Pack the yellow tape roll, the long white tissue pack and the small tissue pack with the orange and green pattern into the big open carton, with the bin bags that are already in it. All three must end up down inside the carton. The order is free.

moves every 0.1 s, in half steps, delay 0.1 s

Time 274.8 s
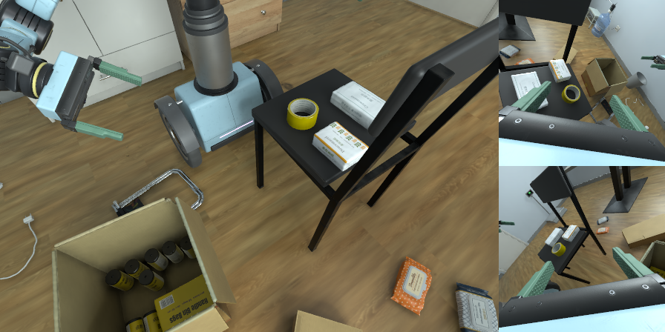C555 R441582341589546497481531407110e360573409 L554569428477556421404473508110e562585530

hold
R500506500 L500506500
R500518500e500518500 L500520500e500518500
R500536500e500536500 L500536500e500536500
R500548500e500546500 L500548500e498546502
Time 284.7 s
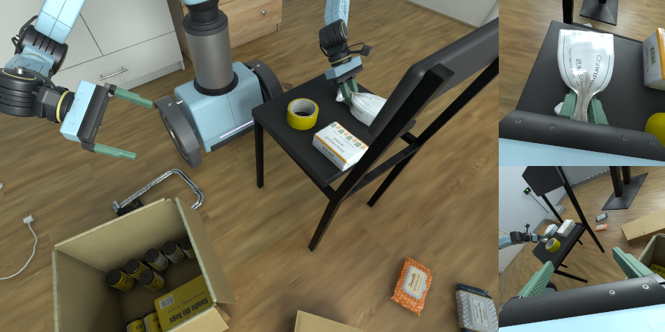C555 R441596341589546497481531407110e360588409 L581646413536577447417500444021e573589515

hold
hold
hold
hold
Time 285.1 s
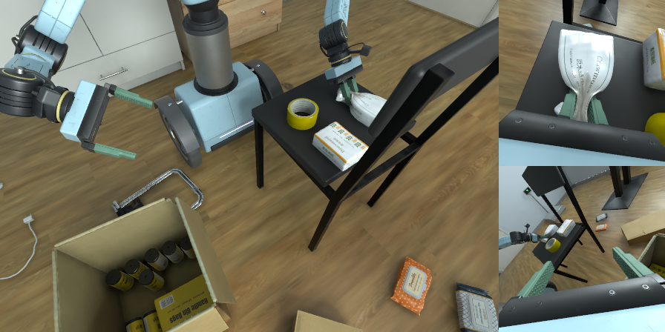C555 R441596341589546497481531407110e360588409 L581646413536577447417500444021e573589515

hold
hold
hold
hold
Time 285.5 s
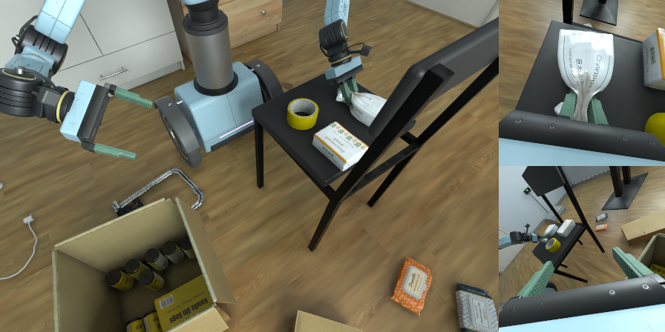C555 R441596341589546497481531407110e360588409 L581646413536577447417500444021e573589515

hold
hold
hold
hold
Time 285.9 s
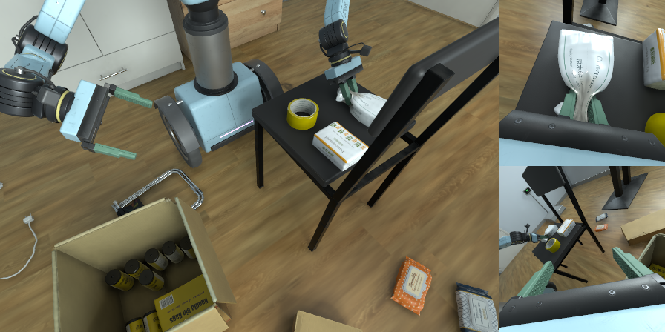C555 R441596341589546497481531407110e360588409 L581646413536577447417500444021e573589515

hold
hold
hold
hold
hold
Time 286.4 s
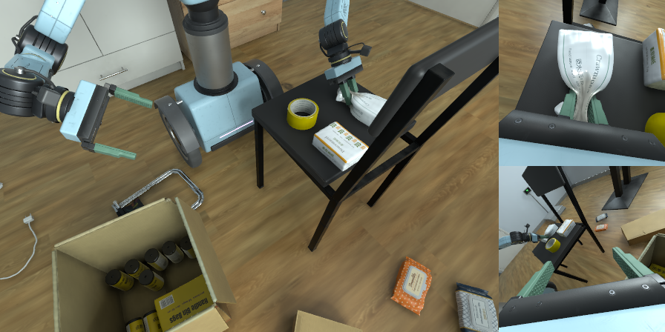C555 R441596341589546497481531407110e360588409 L581646413536577447417500444021e573589515

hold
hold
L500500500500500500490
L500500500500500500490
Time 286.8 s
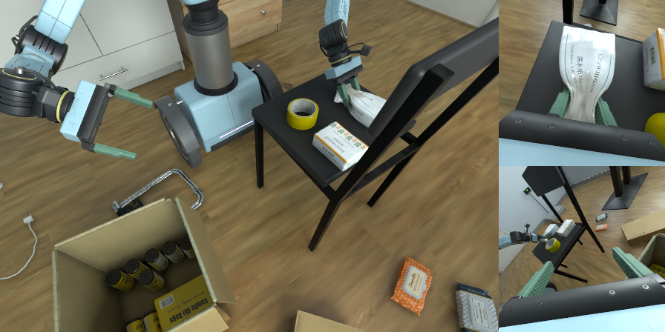C555 R441596341589546497481531407110e360588409 L581646413536577447417500444041e573589515

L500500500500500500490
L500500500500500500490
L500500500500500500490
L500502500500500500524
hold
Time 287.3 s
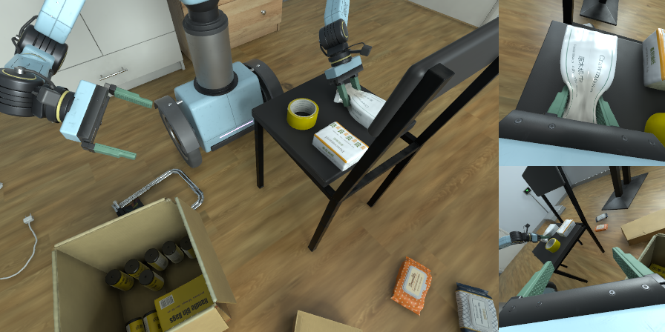C555 R441596341589546497481531407110e360588409 L581646413536577447417500444044e573589514

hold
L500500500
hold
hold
